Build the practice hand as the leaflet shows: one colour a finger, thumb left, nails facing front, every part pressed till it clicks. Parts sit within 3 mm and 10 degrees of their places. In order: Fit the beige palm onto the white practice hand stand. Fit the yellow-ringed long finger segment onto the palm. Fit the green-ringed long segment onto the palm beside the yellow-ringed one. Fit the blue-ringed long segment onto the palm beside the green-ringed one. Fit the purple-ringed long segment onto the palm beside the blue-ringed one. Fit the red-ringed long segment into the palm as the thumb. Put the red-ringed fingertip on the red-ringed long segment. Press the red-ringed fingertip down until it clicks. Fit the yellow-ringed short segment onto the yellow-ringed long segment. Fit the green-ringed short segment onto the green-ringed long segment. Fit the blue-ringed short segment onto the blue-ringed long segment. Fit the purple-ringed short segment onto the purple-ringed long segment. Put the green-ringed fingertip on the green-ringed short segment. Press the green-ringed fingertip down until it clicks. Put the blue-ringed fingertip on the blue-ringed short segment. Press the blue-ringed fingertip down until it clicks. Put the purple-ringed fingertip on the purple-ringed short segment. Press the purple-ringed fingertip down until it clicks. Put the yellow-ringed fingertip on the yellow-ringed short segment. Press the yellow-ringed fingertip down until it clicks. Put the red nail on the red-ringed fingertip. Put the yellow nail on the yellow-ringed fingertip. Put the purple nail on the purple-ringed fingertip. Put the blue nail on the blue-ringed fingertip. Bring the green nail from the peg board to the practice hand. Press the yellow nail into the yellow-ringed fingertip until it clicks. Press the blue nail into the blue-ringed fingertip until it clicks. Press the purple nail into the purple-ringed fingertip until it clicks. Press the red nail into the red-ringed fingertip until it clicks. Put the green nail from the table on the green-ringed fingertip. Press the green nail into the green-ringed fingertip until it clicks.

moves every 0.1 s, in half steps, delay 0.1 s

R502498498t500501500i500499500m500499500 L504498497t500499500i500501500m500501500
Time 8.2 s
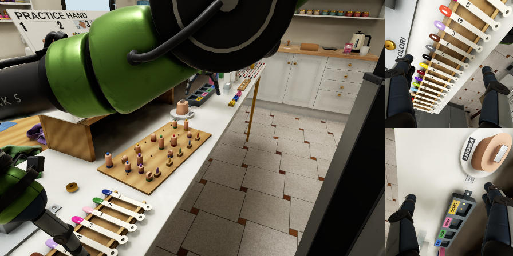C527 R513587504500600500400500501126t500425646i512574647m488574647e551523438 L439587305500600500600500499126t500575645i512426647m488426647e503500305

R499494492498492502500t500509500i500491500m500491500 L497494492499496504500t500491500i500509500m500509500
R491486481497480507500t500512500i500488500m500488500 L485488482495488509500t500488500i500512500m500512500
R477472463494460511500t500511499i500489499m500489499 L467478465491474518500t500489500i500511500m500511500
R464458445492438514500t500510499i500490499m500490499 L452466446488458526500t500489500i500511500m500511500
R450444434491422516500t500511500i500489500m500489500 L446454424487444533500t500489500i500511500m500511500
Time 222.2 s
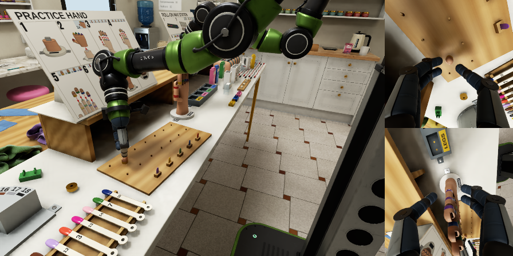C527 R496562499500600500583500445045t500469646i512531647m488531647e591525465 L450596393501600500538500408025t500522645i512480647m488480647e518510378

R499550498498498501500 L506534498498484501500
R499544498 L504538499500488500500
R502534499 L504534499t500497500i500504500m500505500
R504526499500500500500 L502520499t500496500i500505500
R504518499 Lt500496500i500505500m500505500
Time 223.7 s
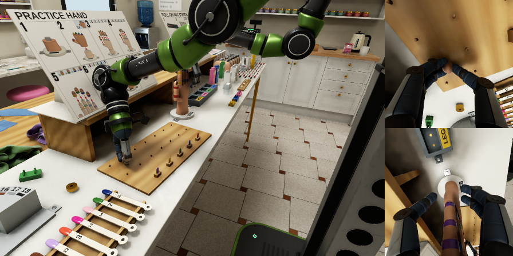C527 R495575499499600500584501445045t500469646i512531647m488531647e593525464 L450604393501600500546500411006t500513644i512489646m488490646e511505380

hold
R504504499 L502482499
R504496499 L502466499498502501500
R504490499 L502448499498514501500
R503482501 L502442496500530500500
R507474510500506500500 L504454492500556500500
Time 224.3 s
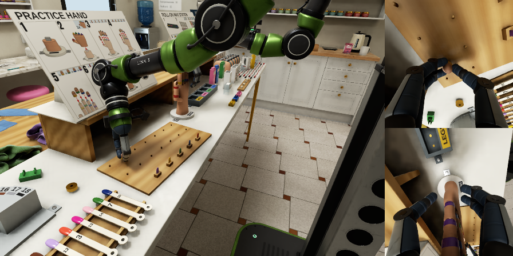C527 R495574499500600499584500445045t500469646i512531647m488531647e593525464 L450600393500600500544500410006t500513644i512490646m488490646e516509379

R514468524500512500500 L506474487500578500500
R529464551500522500500 L507492486500592500500
R544458574500530500500 L506500487500596500500
R563450583500536500500 L504510488499592503500
R577444581500536500500 L502520489499584503500
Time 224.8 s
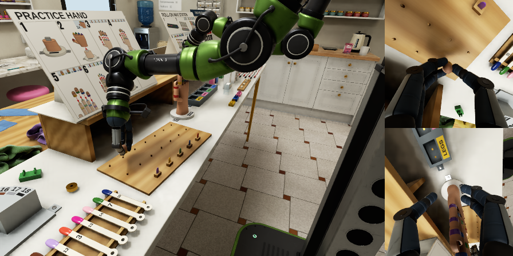C527 R500567509499600499575500434045t500469646i512531647m488531647e594525466 L451594390501600500483500402006t500513644i512490646m488490646e532519373

R588438571502532499500 L503536491499556503500
R594436565502530499500 L504546495500528500500
R595434564502530499500 L503544498
R594436562499530498500 L500534500t500489495i500510495m500509496
R589438561499528498500 L500518500t500496499i500504499m500503499
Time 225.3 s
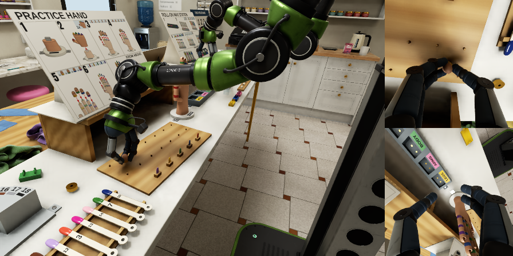C527 R518554523499600500559500419045t500469646i512531647m488531647e599526467 L451602389501600500452500412006t500513644i512490646m488490646e535520372

R581442554501526497500 Lt500501500i500499500m500499500
R564454542502520499500 Lt500502500i500498500m500498500
R546468530502514499500 Lt500503500i500497500m500497500
R524482515 Lt500504500i500496500m500496500
Lt500507500i500492500m500492500
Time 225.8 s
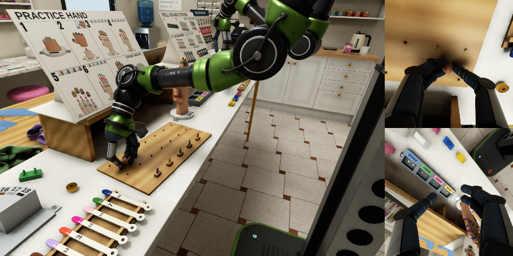C527 R534543534499600500543500410045t500469646i512531647m488531647e601526469 L451604389501600500453500412012t500516644i512487646m488487646e534520372

R503496501 Lt500505501
Lt500502501
hold
L502496499
L502484499
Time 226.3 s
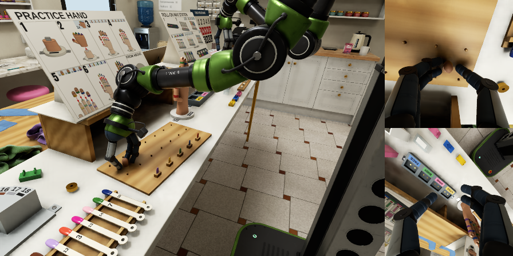C527 R535542535500600500542500409045t500469646i512531647m488531647e600526469 L451604389501600500453500412025t500521645i512479647m488479646e534520372

L502472499501496502500
L502462499501480502500
L503462498500458500500
L502468499500440500500
L502476499498434501500t500501500
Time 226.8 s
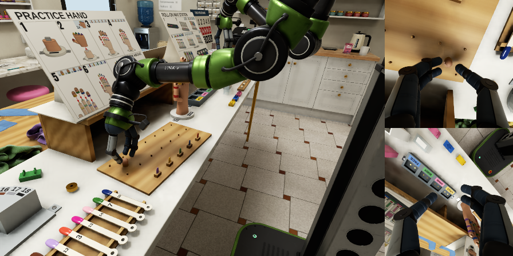C527 R535542535500600500542500409045t500469646i512531647m488531647e601526469 L451597389500600500472500404025t500521646i512479647m488479646e533520372

L502484499500444500500
L502488499500460500500
L501494497500478500500
hold
hold
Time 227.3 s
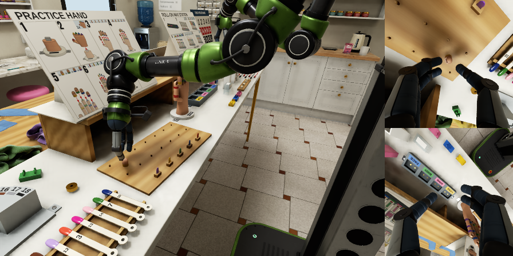C527 R535542535500600500542500409045t500469646i512531647m488531647e601526469 L451595389499600500500500400026t500522646i512479647m488479646e529517374

hold
hold
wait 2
L504510499
L506522498501500497500
L506532498
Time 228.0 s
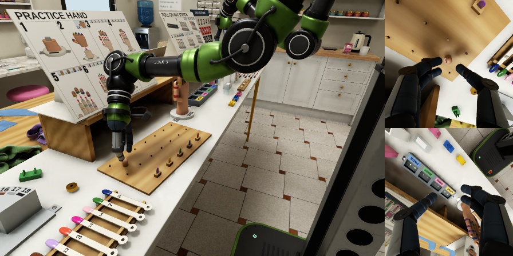C527 R535542535500600500542500409045t500469646i512531647m488531647e601526469 L451597389500600500500500400026t500522646i512479647m488479646e528517374

L503536498
L502534499
L502528499
L502516499
hold
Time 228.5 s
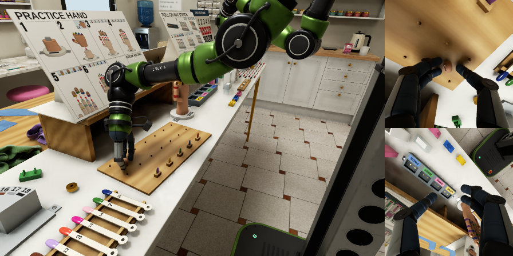C527 R535542535500600500542500409045t500469646i512531647m488531647e601526469 L451604389501600500500500400026t500522646i512479647m488479646e525515375

hold
Lt500496500i500504500m500504500
Lt500495500i500505500
Lt500495500i500505500m500504500
Lt500495500i500505500m500504500
Lt500495500i500505500m500504500
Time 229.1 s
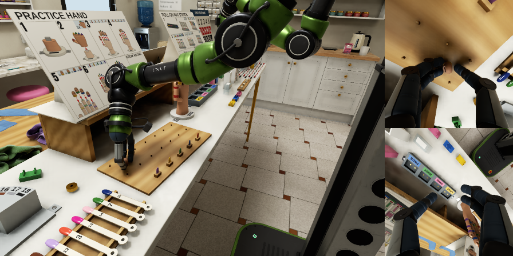C527 R535542535500600500542500409045t500469646i512531647m488531647e601526469 L451604389500600500500500400017t500517646i512484647m488483646e525515375

Lt500495500i500505500m500504500
Lt500497500i500505500m500505500
Lt500500499i500505500m500499500
Li500506500m500499500
Li500506499
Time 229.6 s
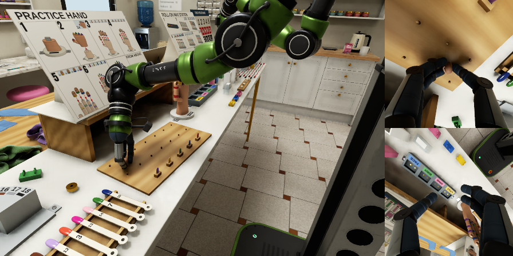C527 R535542535500600500542500409045t500469646i512531647m488531647e601526469 L451604389500600500500500400010t500514646i512489647m488486647e525515375

Lt500496499i500503499m500504499
Lt500490497i500506497m500509497
Lt500484493i500511494m500514495
Lt500484492i500512494m500515494
Lt500490496i500505498m500513495
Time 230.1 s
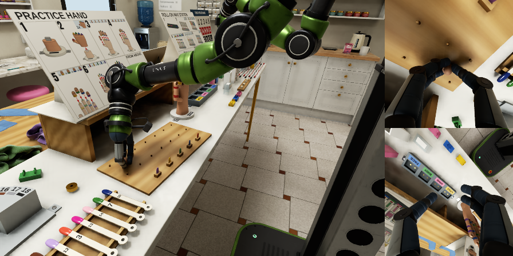C527 R535542535500600500542500409045t500469646i512531647m488531647e601526469 L451604389500600500500500400003t500511644i512497644m488485647e525515375

Li500501500
Li500498502m500515495
Li500498501m500515494
hold
hold
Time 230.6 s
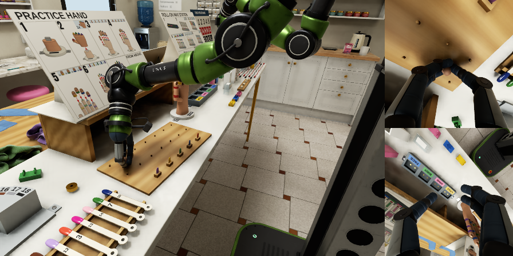C527 R535542535500600500542500409045t500469646i512531647m488531647e601526469 L451604389500600500500500400002t500511644i512499644m488485647e525515375

hold
hold
L502500499
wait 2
L502488499t500488495i500500501m500518493
L502470499t500486494i500501500m500519492
L503444505500504500500t500488494i500499500m500518492
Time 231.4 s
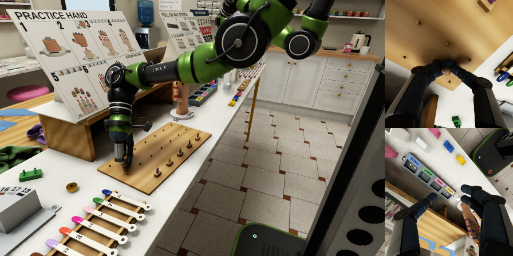C527 R535542535500600500542500409045t500469646i512531647m488531647e601526469 L451603389500600500500500400001t500510644i512499644m488485647e525515375

L509426513500512500500t500492496i500497501m500516493
L520418544500538500500t500491496i500498501m500517493
L531420576499562498500t500489495i500500501m500519491
L539426599499580498500t500488494i500501500m500520491
L542430607501586497500t500487494m500521491
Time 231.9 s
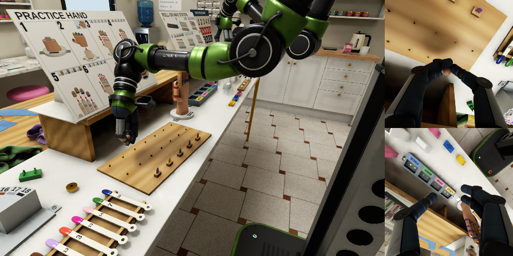C527 R535542535500600500542500409045t500469646i512531647m488531647e601526469 L455586400501600500469500405001t500510644i512499644m488485647e536520375

L543434608501590497500
L541434609501590497500
L543434608501590497500
L543432608502588496500
L543432608502588496500
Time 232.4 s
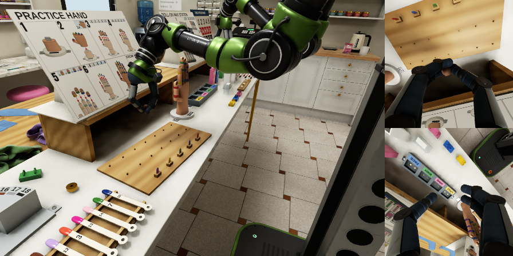C527 R535542536500600500542500409045t500469646i512531647m488531647e600526469 L463573422502600498420501440001t500510643i512499644m488485647e542522378

L543434608504588495500
L541434609504590495500m500521490
L540432608505590497500
L540432608505590497500
L542434607505588497500i500499501m500522490
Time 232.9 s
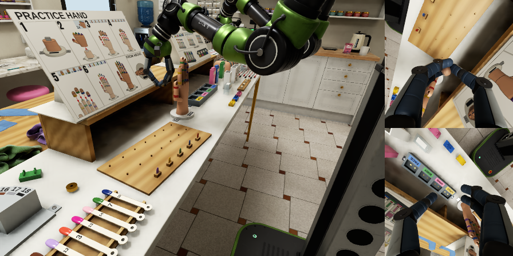C527 R535542536500600500542500409045t500469646i512531647m488531647e600526469 L474557449504600498401505511001t500510644i512499644m488485647e544520385

L543436608504586495500
L544442610504582495500
L541460609504570495500
L540476603505556497500
L533492582503538498500
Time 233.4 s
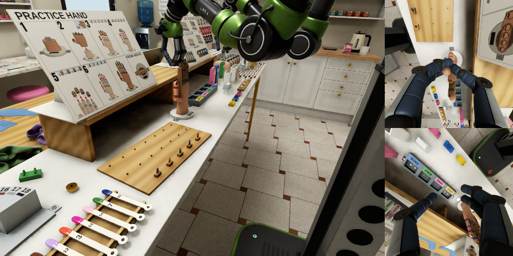C527 R535542536500600500542500409045t500469646i512531647m488531647e600526469 L482547471506600496421507561001t500510644i512499645m488485647e541516394

L525500556503524498500
R502498496 L513506527
L506510508t500492497i500495502m500518492
hold
hold
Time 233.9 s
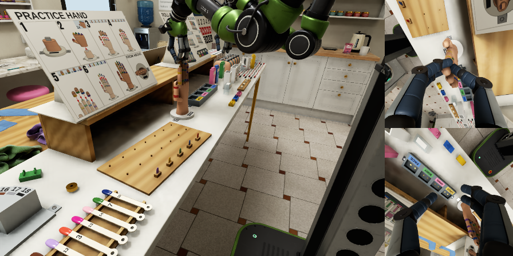C527 R535543536500600500542500409045t500469646i512531647m488531647e601526469 L486547481506600497431507572002t500510644i512498645m488485647e540512400

hold
hold
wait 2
L501498494
hold
hold
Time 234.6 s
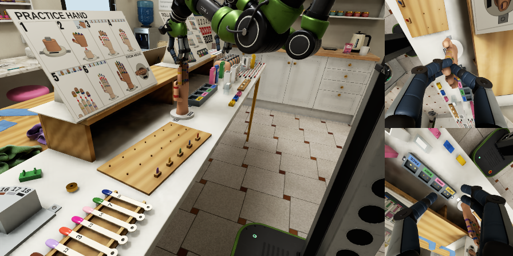C527 R535543536500600500542500409045t500469646i512531647m488531647e601526469 L486548481506600497431506572002t500510644i512498645m488485647e540513400

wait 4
L501500497501500502500
L502500496501500504500
L503502498500500507500
L503502498500500507500
L503504498499500506500
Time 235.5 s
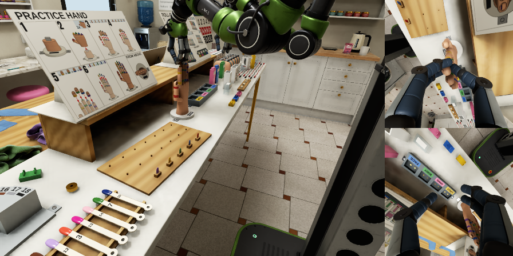C527 R535543536500600500542500409045t500469646i512531647m488531647e601526469 L486548481504600497431505572002t500510644i512498645m488485647e541513399

L503506498
L503508498
L501508497
L501510497
L502512496t500491496i500496502
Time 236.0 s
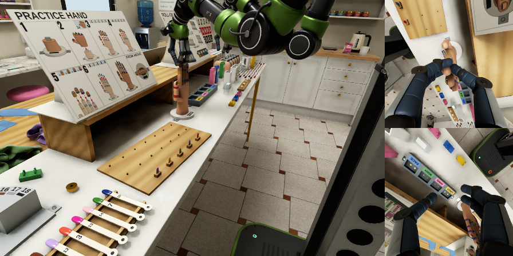C527 R535543536500600500542500409045t500469646i512531647m488531647e601526469 L486549481502600497431504572002t500510644i512498645m488485647e542514399

L502512496t500489495i500497501m500520491
L502516496t500487494i500498501m500521490
L502516496t500487494i500499501
Li500502500
hold
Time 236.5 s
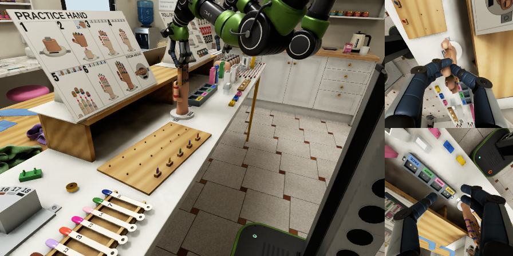C527 R535543536500600500542500409045t500469646i512531647m488531647e601526469 L486551482502600497431504572000t500509643i512497645m488486646e542514399

hold
hold
hold
L501504497t500494497i500501499m500510496
L501500497t500501500i500500501m500501500
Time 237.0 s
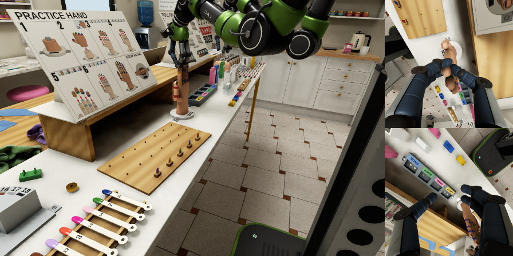C527 R535543536500600500542500409045t500469646i512531647m488531647e601526469 L486551482502600497431504572000t500509643i512498645m488486646e542514399

L501498497t500501500i500498500m500499500
L501496497i500499500
Lt500501500i500497500m500499500
Lt500503500i500496500m500498500
Lt500515501i500478501m500488500
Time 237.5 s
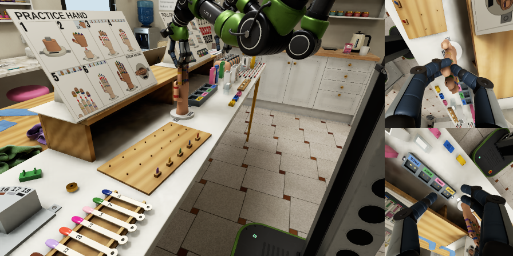C527 R535543536500600500542500409045t500469646i512531647m488531647e601526469 L486551482502600497431504572006t500512643i512495645m488483646e542514399

Lt500519502i500470501m500479500
Li500468499
Li500486500m500494500
Li500499500m500503500
Li500505501
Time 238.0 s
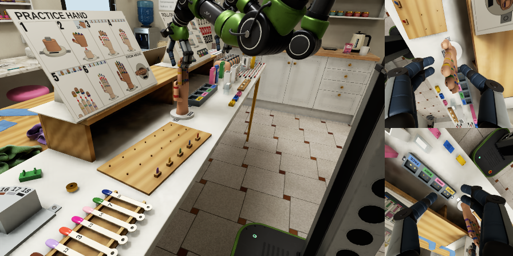C527 R535543536500600500542500409045t500469646i512531647m488531647e601526469 L486551482502600497431504572048t500531645i512465646m488466646e542514399

Lt500501500
hold
hold
L502512492501490502500
L502530489502476503500
L502554484503458505500
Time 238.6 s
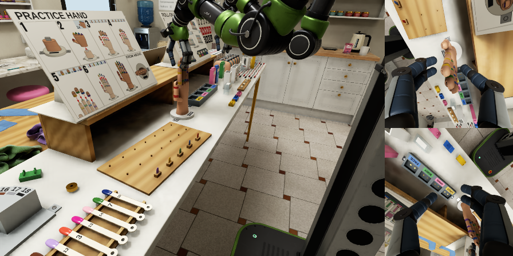C527 R535543536500600500542500409045t500469646i512531647m488531647e601526469 L486552481502600497429503570045t500531645i512469646m488469646e543514398

L503568483505448504500
L503570483505450504500
L503558486504460502500
L502544489501476502500
L501532494
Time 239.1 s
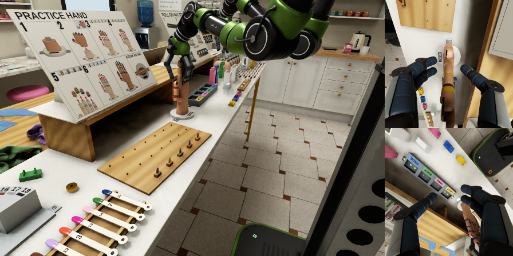C527 R535543536500600500542500409045t500469646i512531647m488531647e601526469 L486565479500600500409500542045t500531645i512469646m488469646e546516396

L502522496
L502516496
L502512496
L499510496
L501512494
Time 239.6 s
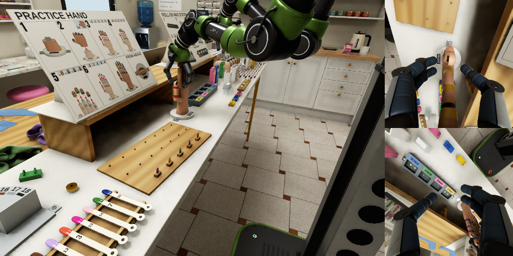C527 R535542536500600500542500409045t500469646i512531647m488531647e601526469 L486570478500600500408500540045t500531645i512469646m488469646e546516396

L501514494
L501516494
L501518494
L501518494
hold
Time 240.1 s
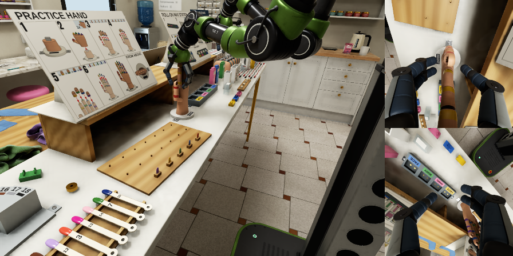C527 R535542535500600500542500409045t500469646i512531647m488531647e601526469 L486570478499600501408499540045t500531645i512469646m488469646e546516396

hold
hold
L504504495
L502496496
L502488496
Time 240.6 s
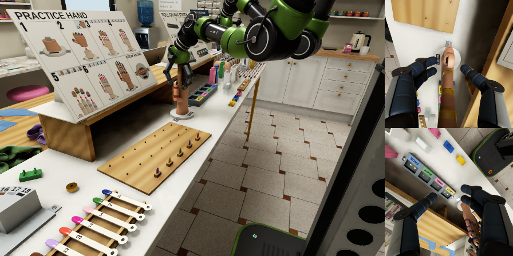C527 R535543536500600500542500409045t500469646i512531647m488531647e600526469 L486571478500600500408500540045t500531645i512469646m488469646e546516396

L499482496
L496476486
L491474472
L480472444
L469476417502498499500t500496500i500504500m500504500
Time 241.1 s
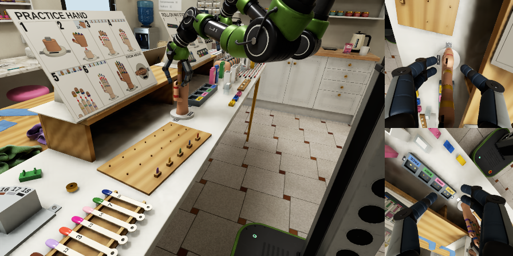C527 R535543536500600500542500409045t500469646i512531647m488531647e601526469 L485567476500600500408500540045t500531645i512469646m488469646e546517395

L475490394509490492500t500488500i500512500m500512500
L493508385519478482500t500488500i500512500m500512500
L524534391529464471500t500488500i500512500m500512500
L548556403536454460500t500497499i500502499m500502499
L563568415537448451500t500492497i500507498m500507498
